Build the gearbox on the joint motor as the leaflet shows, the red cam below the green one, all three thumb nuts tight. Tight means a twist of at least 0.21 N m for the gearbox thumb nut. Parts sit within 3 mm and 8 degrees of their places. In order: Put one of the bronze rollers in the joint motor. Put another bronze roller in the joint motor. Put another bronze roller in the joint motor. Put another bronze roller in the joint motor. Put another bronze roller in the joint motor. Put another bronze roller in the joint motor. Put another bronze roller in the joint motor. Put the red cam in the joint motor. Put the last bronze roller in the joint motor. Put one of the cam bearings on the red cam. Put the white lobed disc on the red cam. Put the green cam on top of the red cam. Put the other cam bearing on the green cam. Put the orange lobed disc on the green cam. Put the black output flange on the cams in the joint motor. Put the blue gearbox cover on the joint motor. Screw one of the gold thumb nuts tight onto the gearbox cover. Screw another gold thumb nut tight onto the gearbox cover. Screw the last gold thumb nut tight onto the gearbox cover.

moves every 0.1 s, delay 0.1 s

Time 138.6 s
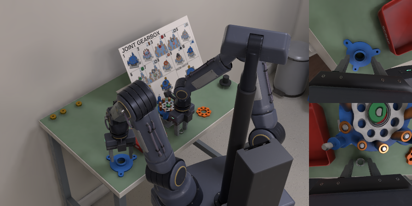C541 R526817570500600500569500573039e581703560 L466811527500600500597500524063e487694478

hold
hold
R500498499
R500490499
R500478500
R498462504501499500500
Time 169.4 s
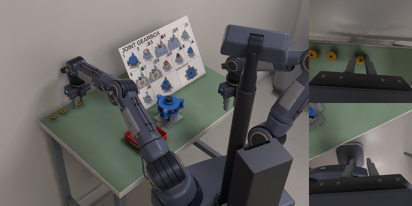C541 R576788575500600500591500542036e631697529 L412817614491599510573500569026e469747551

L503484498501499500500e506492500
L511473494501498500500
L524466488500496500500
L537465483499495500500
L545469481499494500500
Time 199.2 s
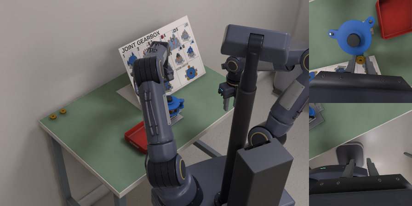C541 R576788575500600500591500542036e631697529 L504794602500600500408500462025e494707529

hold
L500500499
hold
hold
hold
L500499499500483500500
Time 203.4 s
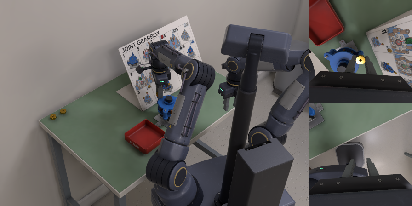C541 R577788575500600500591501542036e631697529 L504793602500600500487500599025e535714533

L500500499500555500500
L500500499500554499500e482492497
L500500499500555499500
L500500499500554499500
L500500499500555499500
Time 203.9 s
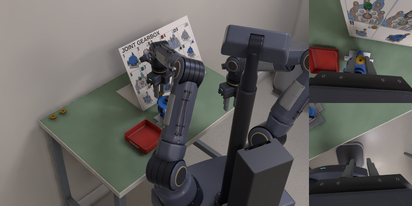C541 R577788575500600500591501542036e631697529 L504793602500600500575500567025e526709531

L500500499500554499500e482495499
L500500499500555499500
L500500499500555499500
L500500499500554499500
L500500499500555499500e483499500
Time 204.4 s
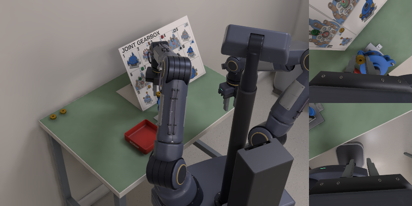C541 R576788575500600500591501542036e631697529 L504793602500600500596500473025e515706530

L500500499500555499500
L500500499500555499500
L500500499500555499500
L500500499500553499500
L500500499500547500500
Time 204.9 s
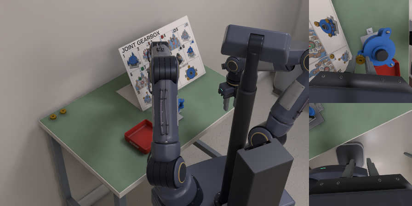C541 R576788575500600500591500542036e631697529 L504794602500600500528500404025e506706529

L500500499500541500500e491501501
L500500499500535500500
L500500499500530500500
L500500499500523500500
L500500499500517500500
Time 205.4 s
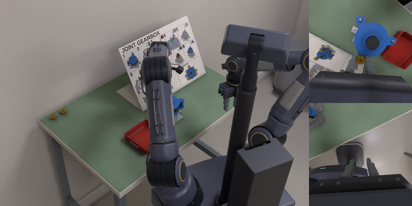C541 R576788575500600500591500542036e631697529 L504794602500600500460500408025e500706529

L500500499500511500500
hold
hold
L500500499500502500510
L500500499500502500507
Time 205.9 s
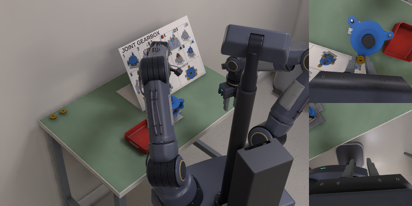C541 R576788575500600500591500542036e631697529 L504794602500600500447500415026e499706529

hold
hold
L500497499
L499491499
L497483499500498499500
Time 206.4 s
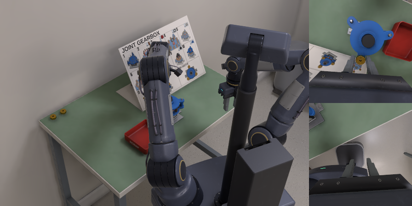C541 R576788575500600500591500542036e631697529 L504794602500600500446500416033e499706529

L483478499500490499500
L467479498500481499509
L451485498500471499500
L444493498499464498500
L443500498499460498500e488506504
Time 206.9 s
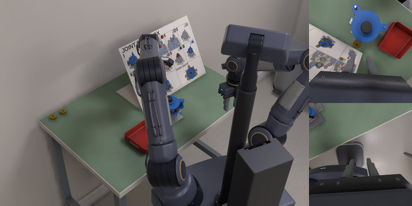C541 R576788575500600500591500542036e631697529 L491784602501600500470500405038e494705526

L444503498500458498500e490507506
L448504498500458499500
L451505498500458499500
L452507499501458499500
L453508499502458499500
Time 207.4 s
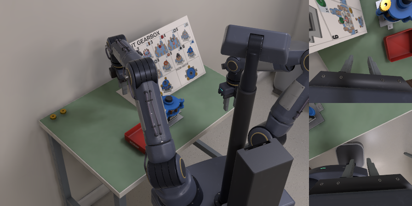C541 R576788575500600500591500542036e631697529 L462786601505600502544499410042e488709529

L454509499502458499500
L454509499502458499500
L454510499502458499500
L452511499502457499500
L450513499502457500500
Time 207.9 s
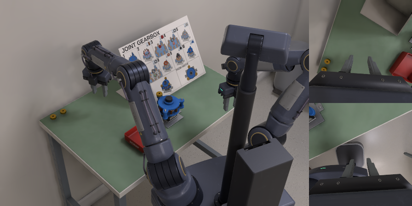C541 R576788575500600500591500542036e631697529 L438791601503600508594500467042e480715533

L451515499502459501500e485524516
L448518499502458501500
L445521499502459501500
L448525498502464501500
L455527497502469501500
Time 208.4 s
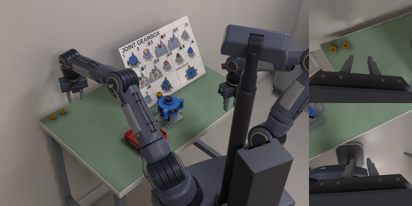C541 R576788575500600500591500542036e631697529 L410800600495599511591500542042e470730541

L469526498501478501500
L483521499501487501500
L493512500501493501500
hold
L501499499
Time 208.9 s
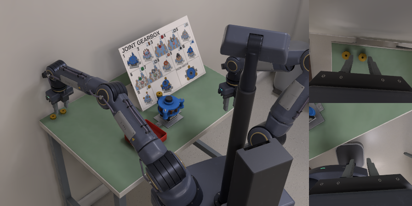C541 R576788575500600500591500542036e631697529 L395812599491599510570500572042e460744543

hold
hold
L502502502500501500500
L504505503500502500500
L504507503
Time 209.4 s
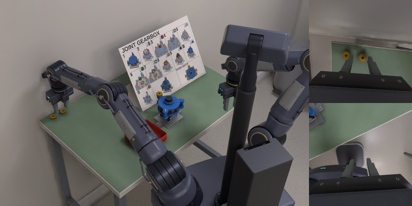C541 R576788575500600500591500542036e631697529 L395812600490599510570500572042e461744544

L502507501
L501506500
L501505499
L501503499
L501502499500501500460
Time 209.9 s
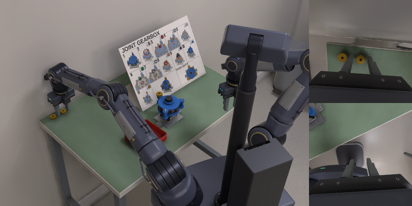C541 R576788575500600500591500542036e631697529 L396816601490599510571500571042e461746544

L501501500500501500460
L500500500500500501460
L500499499
hold
L501498499500500500470
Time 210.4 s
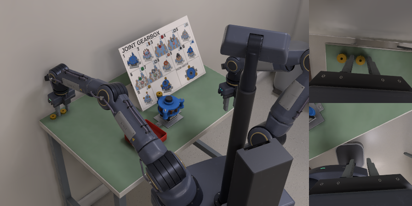C541 R576788575500600500591500542036e631697529 L396817601490599510571500570030e461746545

R502499499500501500500 L502497499
R509496497500504500500 L504489498
R518493494500507500500 L510479497500499500500
R529494490500513500500 L525471494500497500500
R536498488500517500500 L541469491500496500500e538454496
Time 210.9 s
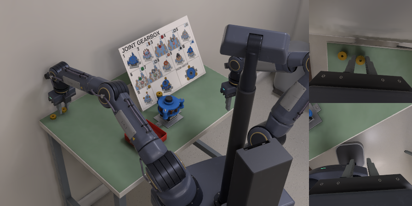C541 R580787574500600500593500537036e634698525 L398813600490599510571500571027e463742544

R532503490500515500500 L552472488500496500500
R522506493500510500500 L556476487500495500500
R511505496500505499500 L556480487499494500500
L557482487499494499500
L559484486499494499500
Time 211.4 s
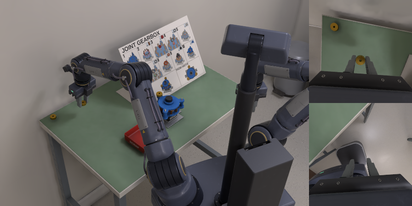C541 R593788570500600500599500516036e641701515 L424799595489599509564500577027e485718539

L559485486500493500500
L558486486500493500500e542480479
L558487487499493500500e540484479
L559488487499493500500e539486478
L558488486500493500500e537487476
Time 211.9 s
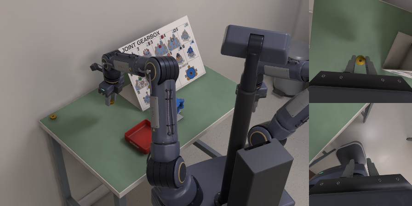C541 R593788570500600500599500515036e641701515 L455792589488599508555500584027e507704527

L558490486500493499500
L559492486499494499500
L559493487499494500500
L560494487500495500500
L556497486500495500500
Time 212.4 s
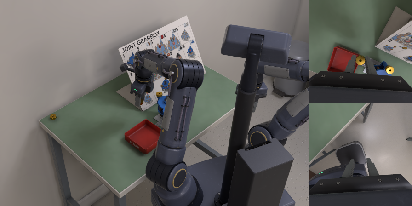C541 R593788570500600500599500515036e641701515 L486787583487599506544500590027e525699514

L548501488
L535506492500498499500e520504490
L521510494
L509507497500499500500
hold
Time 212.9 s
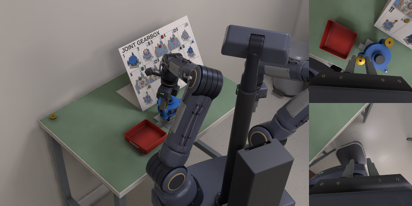C541 R593788570500600500599500515036e641701515 L509789578487599505539500592027e538700506

hold
hold
hold
L499501499500500499500
L499503499
L499504499
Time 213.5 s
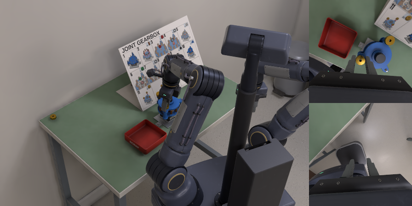C541 R593788570500600500599500515036e641701515 L510790578487599505539500592027e538700506

L499504499
L499503499
L499503499
L500502499
L500501499
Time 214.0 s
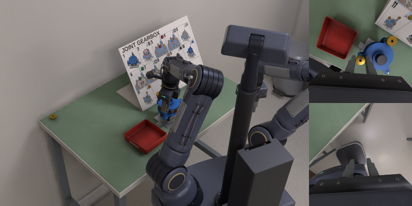C541 R593788570500600500599500515036e641701515 L509792578487599505539500592027e538701508

L500501499
hold
hold
L500501499500500500510
L500501499500500500506
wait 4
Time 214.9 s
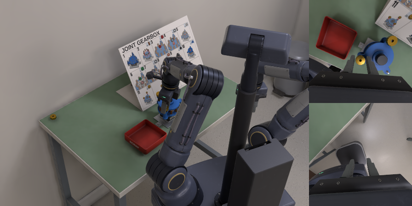C541 R593788570500600500599500515036e641701515 L509793578487599505539500592033e538701508

L499499499500491499500
L500498498499476496500
L500498499499463494500
L500499499499454493500
L500500499501452493500
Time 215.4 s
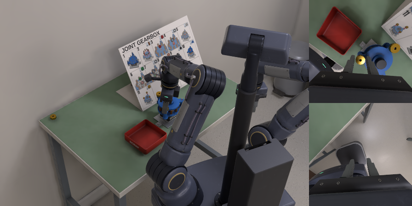C541 R593788570500600500599500515036e641701515 L510792578491600501509500600033e541703510

L501500498502451494500e515510507
L501499498502454496500
L500499499501457499500
L499500499500468500467
L499500499500485500500
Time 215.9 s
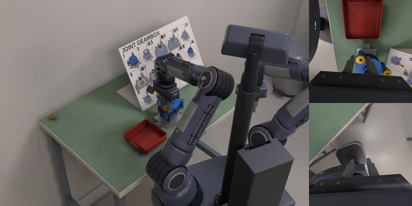C541 R593788570500600500599500515036e641701515 L510792578500600500430500571033e548708515

hold
hold
hold
hold
hold
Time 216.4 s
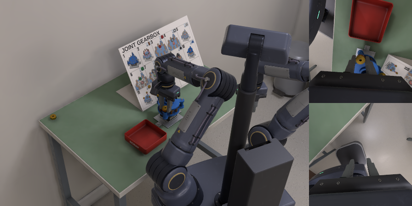C541 R593788570500600500599500515036e641701515 L510792578500600500421500561026e550710515

hold
L500500499500518500500
L500500499500537500500e485489495
L500500499500550499500
L500500498500556499500
L499500499500557499500e473485494
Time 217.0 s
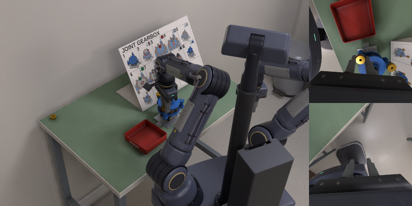C541 R593788570500600500599500515036e641701515 L510792578500600500465500594025e544706514

L499500499500557499500
L499500499500558500500
L500500499500558500500
L500500499500558499500e473492498
L500500499500559499500
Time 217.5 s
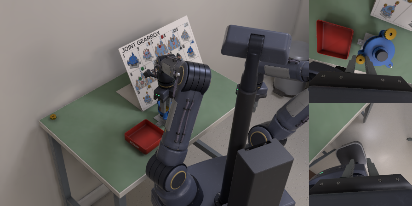C541 R593788570500600500599500515036e641701515 L510792578499600500565500576025e529699510

L500500499500558500500
L500500499500559500500
L500500499499558500500e478497501
L500500499499558500500
L500500499500559500500
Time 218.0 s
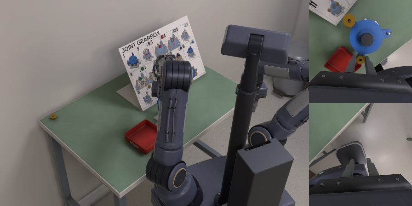C541 R593788570500600500599500515036e641701515 L510793578500600500598500480025e515696509

L500500499500559500500e481500501
L500500499500559499500
L500500499500559499500
L500500499500558500500
L501500499500558500500e486502502
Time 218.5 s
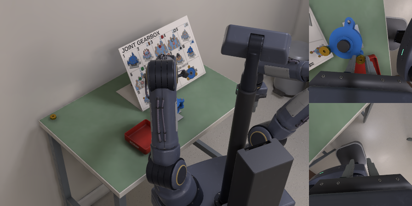C541 R593788570500600500599500515036e641701515 L510793578500600500530500404025e505696510

L501500499500558500500
L501500499500559500500
L501500499500559500500
L501500499500556500500e489502502
L500500498499548500500
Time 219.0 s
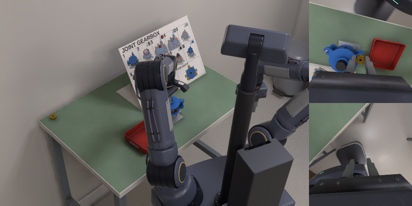C541 R593788570500600500599500515036e641701515 L510793578500600500431500428025e496697510

L500500498500539500510
L500500498500522500508
L500500498499508500500
hold
hold
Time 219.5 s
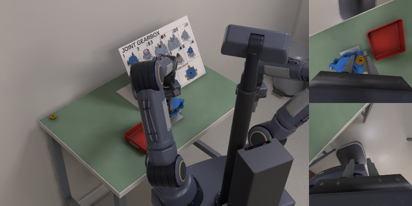C541 R593788570500600500599500515036e641701515 L510793578500600500405500467035e493698511

hold
hold
hold
L500499499500482500500
L500499499500463500500
L500499499501450500500e513497498
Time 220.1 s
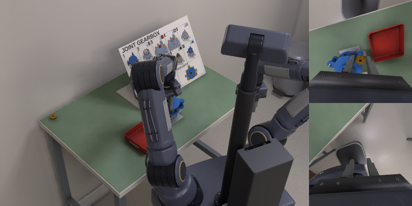C541 R593788570500600500599500515036e641701515 L510793578500600499413500451033e493697511

L500499499501443500500
L500499499500440500500
L500500499500438500500
L500500499500440500500e519499499
L500500499500439500500
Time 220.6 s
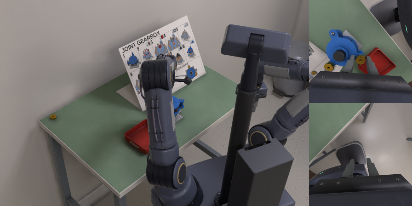C541 R593788570500600500599500515036e641701515 L510793578500600500500500400033e500696510

L500499499500439500500
L499499499500439500500
L500500499500439500500e522500500
L500500499500439500500
L500499499500440500500
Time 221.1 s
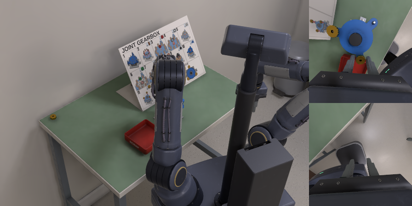C541 R593788570500600500599500515036e641701515 L510793578500600500590500457033e511696509

L499499499500440500500
L500500499500439500500e527504502
L500500499500438500500
L500499499500439500500
L499499499500440500500e529508503
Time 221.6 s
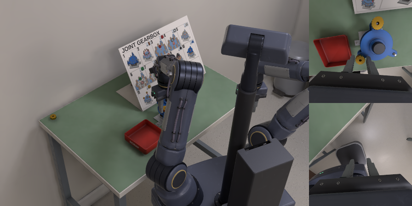C541 R593788570500600500599500515036e641701515 L510793578500600500578500562033e524697510

L500500499500440500500
L500500499500438500500
L499500499500439500500
L499500498500440500500e530516506
L500499498500439500500
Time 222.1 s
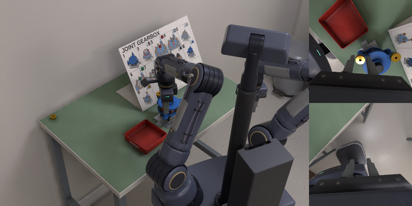C541 R593788570500600500599500515036e641701515 L510793578500600500479500598033e539702512

L500499499500441500500
L500500500500449500500
L499500499500462500467e518514506
L499500498500479500500
hold
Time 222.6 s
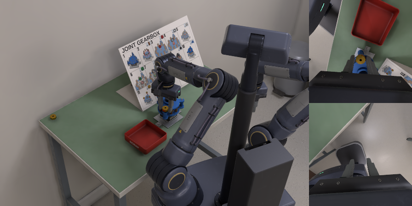C541 R593788570500600500599500515036e641701515 L510793578500600500410500545033e552711516

L499499499500499500500
hold
hold
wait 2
L500499499500518500500
L500499499500537500500
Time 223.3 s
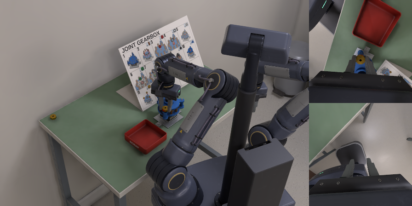C541 R593788570500600500599500515036e641701515 L510793578500600500410500545025e553712516

L500499499500550500500
L500499499500557500500
L500499499500561499500e472483493
L499499499500562499500
L499500499500560499500
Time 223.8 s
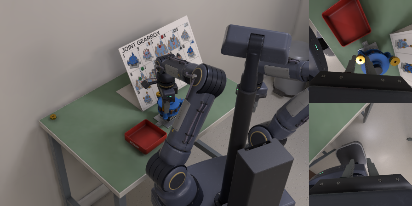C541 R593788570500600500599500515036e641701515 L510793578500600500488500599025e541704513

L500500499500560499500
L500500499500561499500e472491497
L500500499500561499500
L500500499500561500500
L500500499500560500500
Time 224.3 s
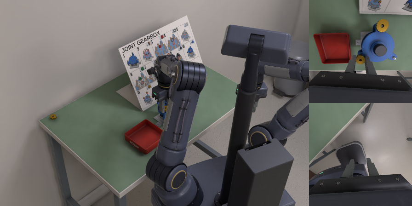C541 R593788570500600500599500515036e641701515 L510793578500600500584500554025e525698510

L500500499499560499500
L500500499499561500500e478498501
L500500499500561500500
L500500499500560500500
L500500499500561500500
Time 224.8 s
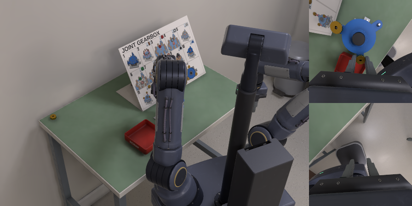C541 R593788570500600500599500515036e641701515 L510793578500600500586500449025e512696510

L500500499500561499500e483501501
L500500499500561500500
L500500499500560500500
L500500499500561499500
L500500499500562500500
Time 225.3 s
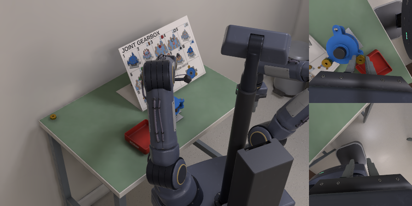C541 R593788570500600500599500515036e641701515 L510793578500600500492500400025e502696510

L500500499500561500500e487502502
L500500499500558499500
L500500499500550500500
L500500499500539500510
L500500499500522500508
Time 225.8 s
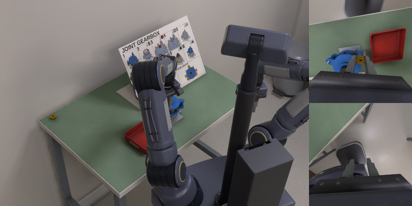C541 R593788570500600500599500515036e641701515 L510793578500600500411500455025e494697511

L500500499500508500500
hold
L500499499
hold
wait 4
L500499499500482500500
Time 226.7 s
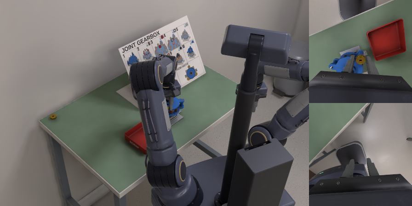C541 R593788570500600500599500515036e641701515 L510793578500600500406500467033e493698511

L500499499500463500500
L500500499500451500500e514497499
L500500498500447500500
L500499498500444500500
L500499499500444500500
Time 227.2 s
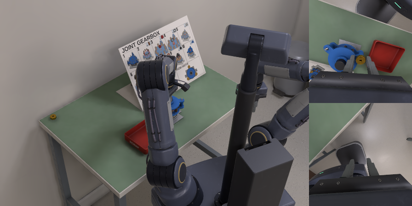C541 R593788570500600500599500515036e641701515 L510793578500600500453500412033e497697510

L500500499500444500500e517498499
L500500499500445500500
L500499499500444500500
L500499499500443500500
L499500499500443500500
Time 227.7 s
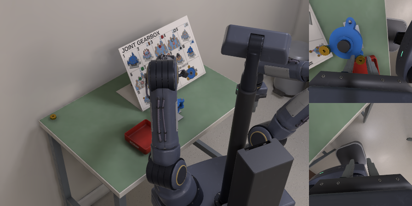C541 R593788570500600500599500515036e641701515 L510793578500600500552500415033e505696510

L499500499500445500500e521500500
L500499499500445500500
L500499499500444500500
L500499499500444500500
L500500499500444500500e525504501
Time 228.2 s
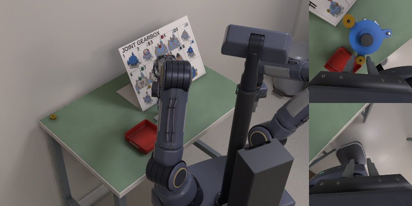C541 R593788570500600500599500515036e641701515 L510793578500600500600500500033e515696510

L500500499500444500500
L500500498500444500500
L499499499500443500500
L499499499500443500500e528509504
L500499499500444500500
